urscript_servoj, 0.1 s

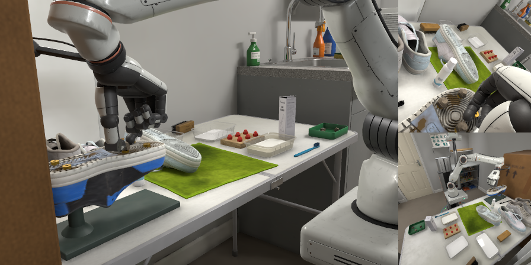R joints -60 27 76 -75 124 83, 445 404 859, 2 -3 -100, 42 -91 4, 8, tips 25 45 155, 25 89 157, 9 61 105, -14 57 94, -30 55 85. Torso joints 282. Base. Camera -164 844 1072, 66 -71 -24, -73 -68 -3
servoj([-1.0443, 0.4648, 1.3351, -1.3082, 2.1607, 1.4516])
rq_move(239)
set_thumb([0.025, 0.045, 0.155])
set_index([0.025, 0.089, 0.157])
set_middle([0.009, 0.061, 0.105])
set_ring([-0.014, 0.057, 0.094])
set_little([-0.030, 0.055, 0.085])
set_torso([0.282])
set_base([0.000, 0.000, 0.0000])

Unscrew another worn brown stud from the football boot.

servoj([-1.0379, 0.4823, 1.3107, -1.3209, 2.1985, 1.4297])
rq_move(240)
set_thumb([0.025, 0.046, 0.155])
set_index([0.025, 0.087, 0.157])
set_middle([0.008, 0.062, 0.105])
set_little([-0.030, 0.056, 0.085])
